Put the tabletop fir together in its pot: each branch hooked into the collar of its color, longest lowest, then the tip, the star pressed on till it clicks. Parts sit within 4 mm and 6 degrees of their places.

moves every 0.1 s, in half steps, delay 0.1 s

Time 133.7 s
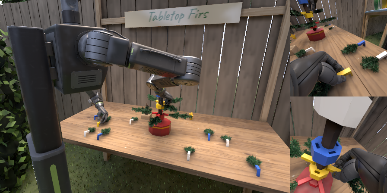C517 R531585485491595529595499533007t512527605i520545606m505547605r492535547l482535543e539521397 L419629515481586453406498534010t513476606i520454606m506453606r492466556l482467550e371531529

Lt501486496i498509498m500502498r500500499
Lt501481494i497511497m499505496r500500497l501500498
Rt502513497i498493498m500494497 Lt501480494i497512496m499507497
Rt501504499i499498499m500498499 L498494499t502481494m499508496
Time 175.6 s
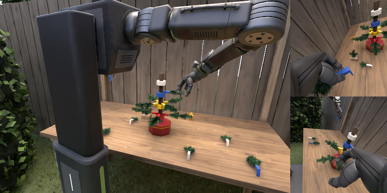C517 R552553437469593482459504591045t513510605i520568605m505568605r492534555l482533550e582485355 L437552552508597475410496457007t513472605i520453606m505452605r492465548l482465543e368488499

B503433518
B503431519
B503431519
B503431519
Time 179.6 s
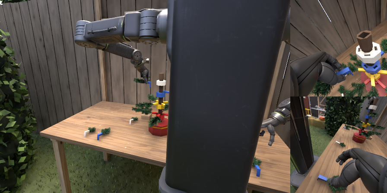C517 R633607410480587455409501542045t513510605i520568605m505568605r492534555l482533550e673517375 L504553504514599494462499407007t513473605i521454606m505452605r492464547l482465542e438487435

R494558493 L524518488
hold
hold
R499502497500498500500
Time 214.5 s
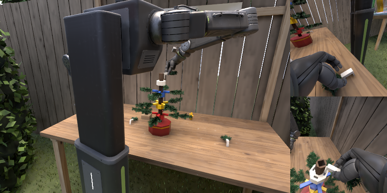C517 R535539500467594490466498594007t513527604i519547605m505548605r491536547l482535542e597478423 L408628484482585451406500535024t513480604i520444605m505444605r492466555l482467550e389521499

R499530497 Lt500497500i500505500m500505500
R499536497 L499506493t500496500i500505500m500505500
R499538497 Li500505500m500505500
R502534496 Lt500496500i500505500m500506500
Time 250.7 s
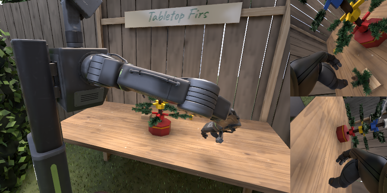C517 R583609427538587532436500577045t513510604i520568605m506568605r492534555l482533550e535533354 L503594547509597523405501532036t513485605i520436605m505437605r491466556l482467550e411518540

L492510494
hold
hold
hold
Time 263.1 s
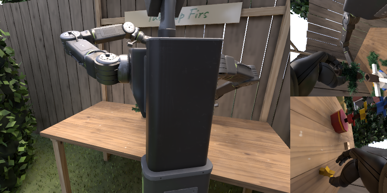C517 R595614534491587549401500483040t513512604i520566605m506566605r492534555l482533551e633535458 L516507491544581540412529537020t513477604i520444605m506445605r492465549l482465543e415495449

R482540523i500495500e469544522 L496520498496492494500
R479546526t500504500i500495500m500495500e464552524 L498522499494492493500
R483546525t500504500i500495500m500495500e462552523 L498522499
R487542521t500504500i500495500m500495500e464550520 L497522497
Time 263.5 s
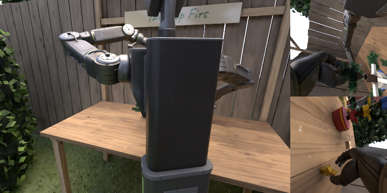C517 R593620538492587549401500483030t513517604i520560605m506560605r492534555l482533551e628542462 L516510491544580540411533533020t513477604i520444605m506445605r492465549l482465543e413496449

R492536519t500504500i500495500m500495500e467542512 L493518495
R495528513t500504500i500495500m500495500 L492514493
R497518507t500504500i500495500m500495500 L492508494498500506500
Rt500504500i500495500m500495500 L495502496495500511500
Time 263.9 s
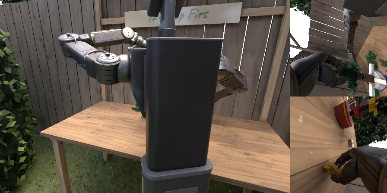C517 R592626541492587549401500483019t513522604i520553605m506554605r492534555l482533551e624548464 L516513491544580540411534532020t513477604i520444605m506445605r492465549l482465543e412498448

Rt499504500i500495500m500495500 L506494500490500524500
Rt499504500i500494500m500495500 L519492506484500534500
Rt500505500i500494500m500495500 L532490511481498542500e577430534
Rt500501500i500494500m500494500 L539492516479498546500e593428538
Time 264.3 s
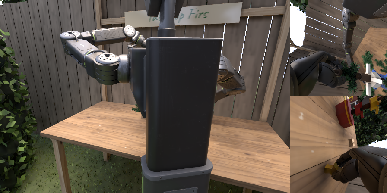C517 R592627541492587549401500483009t512525605i520547606m506548606r492534555l482533551e624548464 L517513492531589533407522530020t513477604i520444605m506446605r492465549l482465543e419491451

Rt501505499i499498499m499498499l500500499 L543494517478498547500e603432538
Rt501510497i499497498m499497498r500500498l500500498 L543498517479500546500e606444537
Rm499499498 L533504514486500535500
Rt501512497i499495498m500495498r500500497l501500498 L523510507490500524500
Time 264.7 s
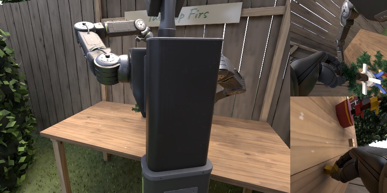C517 R592627541492587549401500483008t512526605i520547606m505547606r492534554l482533549e623548464 L523513494511597523404504528020t513477604i520444605m506446605r492465549l482465543e434482457

Ri499494498l501500498
hold
Rr500500498l500500498
hold
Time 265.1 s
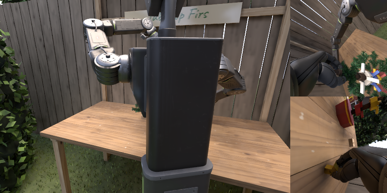C517 R592627541492587549401500483008t512526605i520547606m506547606r492534552l483533547e624548464 L525514495504598520404498528020t513477604i520444605m506446605r492465549l482465543e438480458

L499500497
Rr500501498l500501498
L499502497
L499508497
L499516497
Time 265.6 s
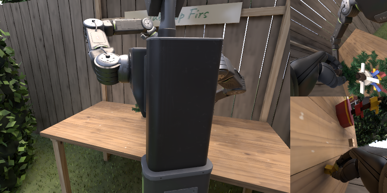C517 R592627541492587549401500483008t512526605i520547606m506547606r492535549l482534545e624548464 L525515495504598520404498528020t513477604i520444605m506446605r492465549l482465543e438481458

Rr499501499l500501499 L499522497
L499524497
L499522497
L499516497
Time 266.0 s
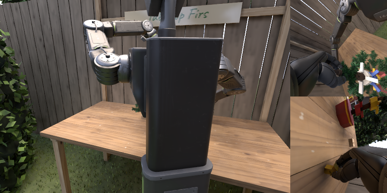C517 R592627541492587549401500483008t512526605i520547606m506547606r491535548l482535544e624548464 L525518495504598520404498528020t513477604i520444605m506446605r492465549l482465543e437482459

L499510497
Lt499493499i500504499
hold
hold
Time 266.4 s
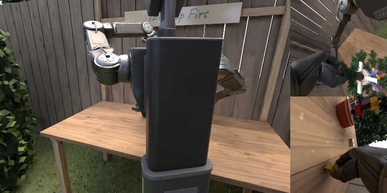C517 R592627541492587550401500483008t512526605i520547606m506547606r491535548l482535544e623548464 L525520495504598521404498528020t513477604i520444605m506446605r492465549l482465543e437483459

hold
R498492499t502515496i498492498m499493497 Lt500496499i500502499m500501499
R498486499t503518494i498491497m499491496 Lt501500500i499500500m500501500
R497470497r500501499 Lt500501500i500499500m500499500
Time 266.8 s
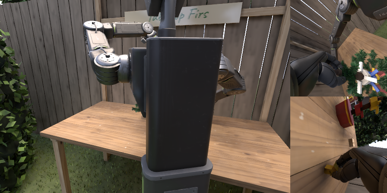C517 R592627541492587549401500483007t512527605i520547606m505547606r491535548l482535544e624548464 L525520495504598521404498528020t512478605i520444605m506446605r492465549l482465543e437483459

R497454492500496500500i498490496l500500499 Lt500502500i500498500m500498500
R493448480500490500500 Lt500502500i500498500m500497500
R491448468500482500500 L497496497t500503500i500497500m500497500
R487456458500474500500 L496484494t500508500i500492500m500491500r500500502l500500501
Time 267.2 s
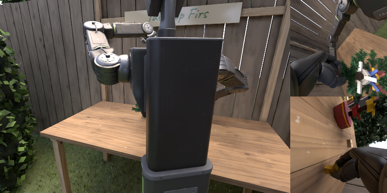C517 R591621540491587549402501481007t513527605i520546606m505546606r491536547l482535543e628544462 L525520495504598520404498528025t512480605i520442605m506443605r492465549l482465543e437483459

R485462453500470500500 L496468490t500512500i500487500m500486500l500502504
R484466448500468500500 L491446479t500516500i500484500m500482500r500501505l500501503e499476482
R485468446500466500500 L482434465t500516500i500484500m500483500
R483468446499466502500 L463446444i500490500r500501504l501501502
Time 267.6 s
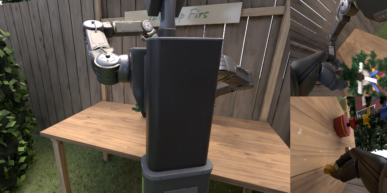C517 R589614532483586547407501464007t513527605i520546606m505546606r491536547l482535543e631540458 L524514493504598520404498528059t512496605i520424606m506425605r492466553l482466547e437480457

R483468446499466502500 L440474426r500500502l501501503
R483468447500466500500 L413512423e410510446
R484468448500466500500 L395542429r500500501e395528440
R484468448500466500500 L381564443l500500501e390546436
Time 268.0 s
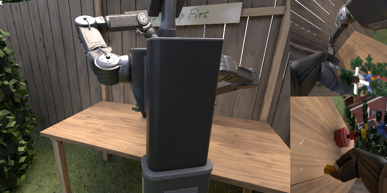C517 R586610525475586544414501449007t513527605i520546606m505546606r491536547l482535543e634537456 L515511484504598521404498528070t512502605i520420605m506419605r492466555l482467549e424480449

R486468449500466500500 L376578454e393560435
R488466450500466500500 L374584466e399570430
R490464451498466499500 L371586473e405576426
R490464451497466501500 L369584477e415578422
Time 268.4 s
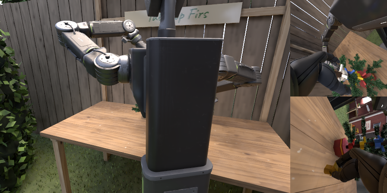C517 R584605516467586538426501433007t513527605i520546606m505546606r491536547l482535543e636535454 L494524477504598521404498528070t512502605i520420605m506419605r492466556l482467550e408490438

R492464451497468501500 L369578477e423576414
R493468458500472500500 L384566478e438564419
R495474465500476500500 L404550480
R498482478 L437532485
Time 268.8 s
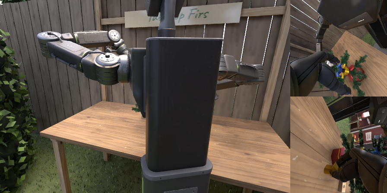C517 R583600510462586533436501423007t513527605i520546606m505546606r491536547l482535543e637532452 L477534474504598521404498528070t512502605i520420605m506419605r492466556l482467550e397500426

hold
hold
hold
hold
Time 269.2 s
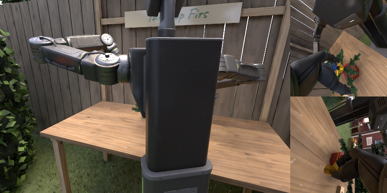C517 R583599508460587531440501420007t513527605i520546606m505546606r491536547l482535543e638532452 L471537473504598521404498528070t512502605i520420605m506419605r492466556l482467550e396503422

hold
R499496497 L499496497
R499488497e498488504 L499490497e500490500
R499476497e498476504 L499478497e500478500
R499462497e498462506 L499464497e500464500
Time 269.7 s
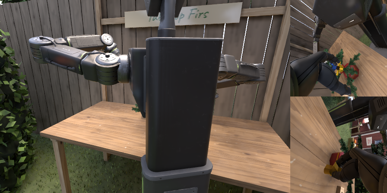C517 R583597508460586530440501420007t513527605i520546606m505546606r491536547l482535543e638530452 L471536473504598520404498528070t512502605i520420605m506419605r492466556l482467550e396501422

R499450497e498454504 L499450497e501454503
R501438498t501517494e499446502 L499438497e501446503
R501432498e500442500 L499432497e501440503
R501430498e499440502 L501432498e501438503
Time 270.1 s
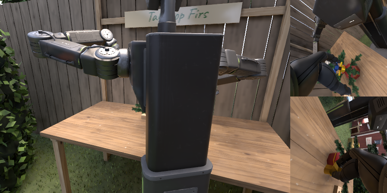C517 R583590508460587530440501420007t512527605i520546606m505546606r491536547l482535543e638522451 L471529473504598520404498528070t512502605i520420605m506419605r492466556l482467550e396494422

R498438499e498442504 L501438498e501440503
R498440499e498444504 L501442498e501442503
R499444497e498446504 L499444497e500444500
R499446497e498448504 L499446497e500446500
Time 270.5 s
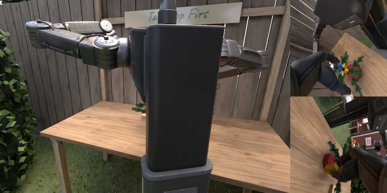C517 R582580508460587530440501420007t512527605i520546606m505547606r491536547l482535543e638513452 L471519473504598520404498528070t512502605i520420605m506419605r492466556l482467550e396484423

R499448497e499450502 L499448497e500448500
R501448498e499452502 L499448497e499450502
R501444498e499448502 L499446497e499448502
R501444498e498446504 L499446497e499446502
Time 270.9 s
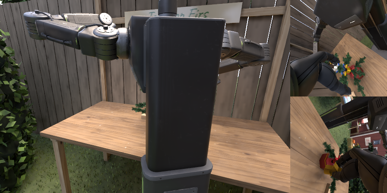C517 R583572508460587530440501420007t512527605i520546606m505547606r491536547l482535543e638505451 L471511473504598521404498528070t512502605i520420605m506419605r492466556l482467550e396476423

R499444497e498444504 L500444496e499444502
R499440497e498442504 L500440496e499442502
R499438497e498440504 L499438497e499438502
R499434497e498438504 L499436497e501436503
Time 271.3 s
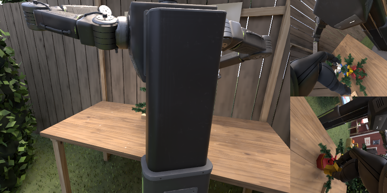C517 R583563508460587530440501420007t512527605i520546606m505547606r491536547l482535543e638496451 L471502473504598520404498528070t512502605i520420605m506419605r492466556l482467550e396467423

R499436497e498438504 L499436497e502436501
R499442497e498444504 L499442497e501442503
R499444497e498446504 L499444497e499444502
R499450497e496446505 L499450497e499444502
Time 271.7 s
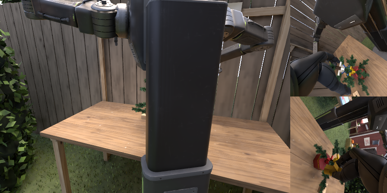C517 R583554508460587530440501420007t512527605i520546606m505547606r491536547l482535543e638487451 L471493473504598520404498528070t512502605i520420605m506419605r492466556l482467550e396458423

R501458498e496452505 L499458497e499450502
R501470498e496466505 L499472497e500464500
Le500480500
R499492497
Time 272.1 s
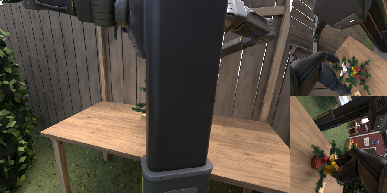C517 R583548508460587530440501420007t512527605i520546606m505547606r491536547l482535543e638480452 L471487473504598520404498528070t512502605i520420605m506419605r492466556l482467550e396452422

hold
hold
hold
R484474496500498500500
R467448495500496500500
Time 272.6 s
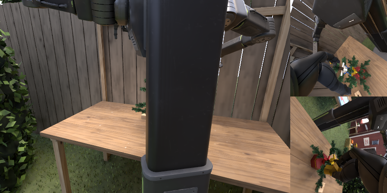C517 R583547508460587530440501420007t512527605i520546606m505547606r491536547l482535543e638480452 L471486473504598520404498528070t512502605i520420605m506419605r492466556l482467550e396451422

R445416492500492500500 L500498496
R431396489500490500500
R422380485500490500500
R419374482500488500500
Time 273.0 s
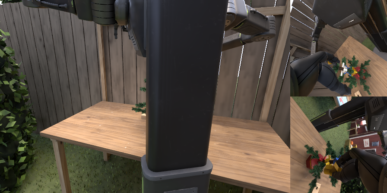C517 R573533507459587529444501417007t512527605i520546606m505547606r491536547l482535543e638478453 L471486473504598520404498528070t512502605i520420605m506419605r492466556l482467550e396451422

R420370480500488500500
R421368476499488502500e481476536
R422368474499488502500e477474540
R421370472499488502500e473472545
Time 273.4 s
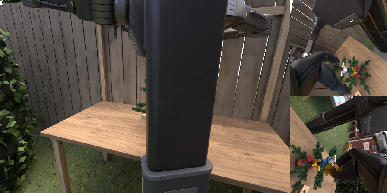C517 R562515504458587527448501414007t512527605i520546606m505547606r491536547l482535543e635474457 L471486473504598520404498528070t512502605i520420605m506419605r492466556l482467550e396451422

R415376470499486502500t503517494m499491495e465466553
R408386467500484500500e458462561
R394410463500482500500e447458567 Le501500503
R385442464500480500500e437460569 Le501500503
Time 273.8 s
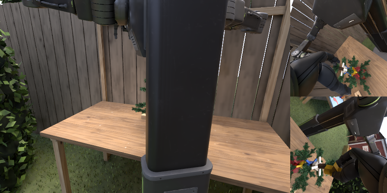C517 R548496500456587523455501411007t513527605i520546606m505546605r491536547l482535543e629469466 L471486473504598520404498528070t512502605i520420605m506419605r492466556l482467550e396451422

R384488467499482502500e433478568
R392528473499484502500e434496561
R418550479499488502500
R447554487
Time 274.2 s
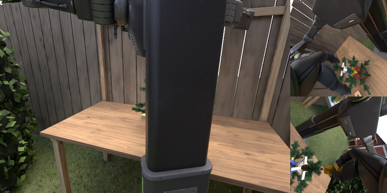C517 R531494496454587518464500407007t513526605i520546606m505546605r491536547l482535543e619466476 L471486473504598520404498528070t512502605i520420605m506419605r492466556l482467550e396451422

R473540491501494503500
R490524494 L503498497
hold
hold
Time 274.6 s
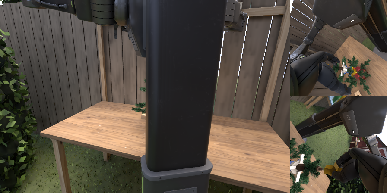C517 R526500494453587517467500406007t513526605i520546606m505546605r491536547l482535543e617468477 L471486473504598520404498528070t512502605i520420605m506419605r492466556l482467550e396451422

hold
hold
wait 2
Rt501518494i497489496m500492496
R503500497
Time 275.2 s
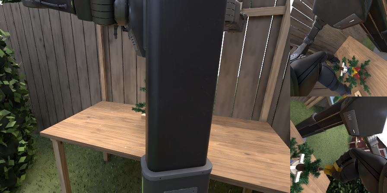C517 R526501494453586517467500406007t513526605i520546606m505546605r491536547l482535543e617468477 L471486473504598520404498528070t512502605i520420605m506419605r492466556l482467550e396451422

hold
hold
hold
R499502497496502498500
R499506497493502495500
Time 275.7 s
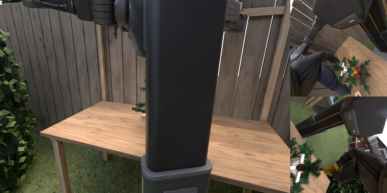C517 R526501494453586517467500406007t512526605i519546606m505546605r491536547l482535543e617469477 L471486473504598520404498528070t512502605i520420605m506419605r492466556l482467550e396451422

R499510497493502495500
R499514497
R499516497
R499518497
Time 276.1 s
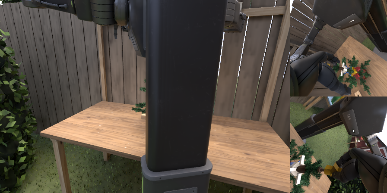C517 R526503494455588515466498406007t512526605i519546606m505546605r491536547l482535543e617469478 L471486473504598520404498528070t512502605i520420605m506419605r492466556l482467550e396451422

R502520496
R502520496
R502520496
R501518498
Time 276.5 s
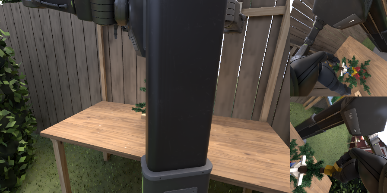C517 R526506494455588515466498406007t512526605i519546606m505546605r491536547l482535543e617471478 L471486473504598520404498528070t512502605i520420605m506419605r492466556l482467550e396451422

R501516498
R501512498
hold
R501506498
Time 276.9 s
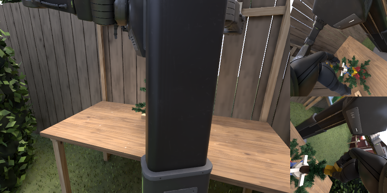C517 R526508494455588515466498406007t511527605i519546606m505546605r491536547l482535543e617472478 L471486473504598521404498528070t512502605i520420605m506419605r492466556l482467550e396451422

R501506498
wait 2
R501498498
R501492498
R501488498
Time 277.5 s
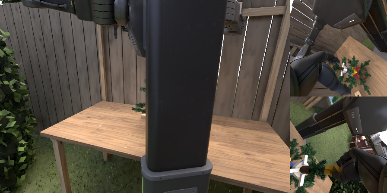C517 R526508494455588515466498406007t511527605i519546606m505546605r491536547l482535543e617472478 L471486473504598520404498528070t512502605i520420605m506419605r492466556l482467550e396451422

R501484498
hold
R502490496
hold
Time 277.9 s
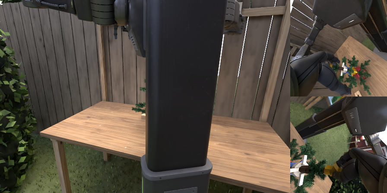C517 R526506494455588515466498406007t512526605i519546606m505546605r491536547l482535543e617471478 L471486473504598520404498528070t512502605i520420605m506419605r492466556l482467550e396451422

hold
R501498498
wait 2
R501504498
R499510497
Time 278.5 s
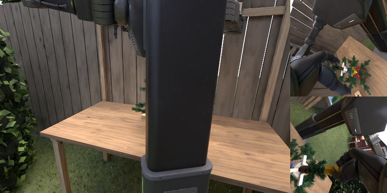C517 R526506494455588515466498406007t512526605i519546606m505546605r491536547l482535543e617471478 L471486473504598520404498528070t512502605i520420605m506419605r492466556l482467550e396451422

R499512497
R501512498
R501508498
hold
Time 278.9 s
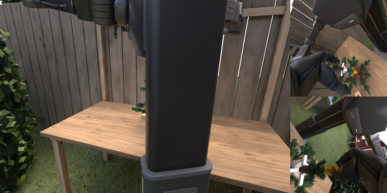C517 R525508494455588515466498406007t512526605i519546606m505546605r491536547l482535543e617472478 L471486473504598520404498528070t512502605i520420605m506419605r492466556l482467550e396451422

hold
Rt502513496i499492497m500495498
Rt500505499i500497499m500498499
Rt500499500i500501500m500501500
Rt500499500m500501500
Rt500498500i499502500m500502500
R503498497t500498500i500503500m500502500
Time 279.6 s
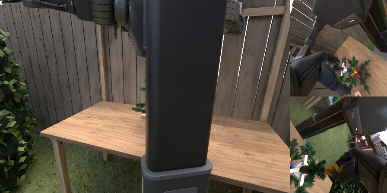C517 R525508494455588515466498406010t511524605i519547606m505548606r491536547l482535543e617472478 L471486473504598520404498528070t512502605i520420605m506419605r492466556l482467550e396451422

R509486495t501495500i500507500m500507500r500499501l500500501e506492496
R516472493t501491500i500514500m500512500r500500503e515484491
R526450489497502501500t501487499i500515499m500516499r500499504l501498504e521476485
R533434488496508498500t501485499i501518499m500517499l500499503
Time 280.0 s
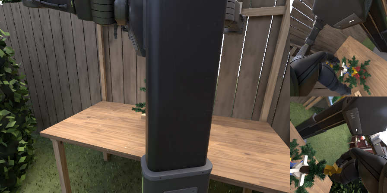C517 R527506494455588515466498406026t512518605i519557606m505556606r491536549l481535544e618470477 L471486473504598520404498528070t512502605i520420605m506419605r492466556l482467550e396451422

R533432494494518498500t500483499i501518499m500518499r500498504l501499505
R528440501491528496500t500484500i501517500m500516500r500499504
R522454509487536495500t500491500r500499503l501499503
R518464518486544492500t500497500l500500501
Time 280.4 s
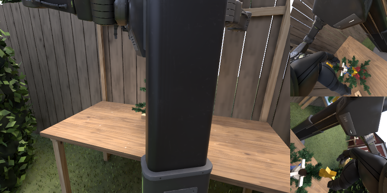C517 R532496493457589516456495410067t512499604i520578606m505577605r492534554l482533549e622466473 L471486473504598521404498528070t512502605i520420605m506419605r492466556l482467550e396451422

R516474524484546491500i500501500r500500501l500500501
R516482530484548491500
R515488532484548491500
R515492537486550492500e512484487
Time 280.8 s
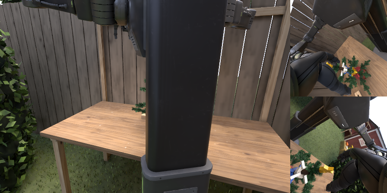C517 R534492498466592518436491424070t512498604i520581606m505580605r492534555l482533550e625465471 L471486473504598520404498528070t512502605i520420605m506419605r492466556l482467550e396451422

R516496539486550492500
R517500544486550492500
R518506546485548494500
R519510549486548492500
